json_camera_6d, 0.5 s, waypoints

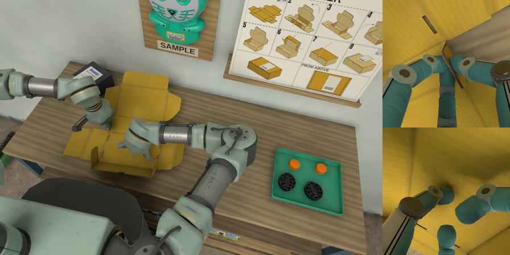R -201 67 981, -24 22 95, -35 89 -29, 10, tips 0 2 145, 16 10 108, -16 10 108. L -315 -16 975, -1 39 92, -99 -14 5, 0, tips 0 13 145, 5 -1 146, -4 -1 147. Base. Camera 884, 4 -54 -84
{"right": {"position": [-0.201, 0.067, 0.981], "rotation": [0.906, 0.401, 0.137, -0.350, 0.890, -0.292], "gripper": 0.010, "thumb": [0.000, 0.002, 0.145], "index": [0.016, 0.010, 0.108], "middle": [-0.016, 0.010, 0.108]}, "left": {"position": [-0.315, -0.016, 0.975], "rotation": [-0.142, 0.911, -0.387, -0.990, -0.135, 0.046], "gripper": 0.000, "thumb": [0.000, 0.013, 0.145], "index": [0.005, -0.001, 0.146], "middle": [-0.004, -0.001, 0.147]}, "base": [0.000, 0.000, 0.000]}

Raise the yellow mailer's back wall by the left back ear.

{"right": {"position": [-0.199, 0.079, 0.997], "rotation": [0.906, 0.407, 0.115, -0.357, 0.883, -0.305], "gripper": 0.024, "thumb": [0.000, -0.023, 0.155], "index": [0.016, 0.010, 0.108], "middle": [-0.017, 0.009, 0.109]}, "left": {"position": [-0.319, 0.032, 0.974], "rotation": [-0.140, 0.933, -0.331, -0.990, -0.134, 0.040], "gripper": 0.040, "thumb": [0.000, -0.012, 0.128], "index": [-0.031, 0.018, 0.110], "middle": [0.032, 0.019, 0.110]}, "base": [0.000, 0.000, 0.000]}
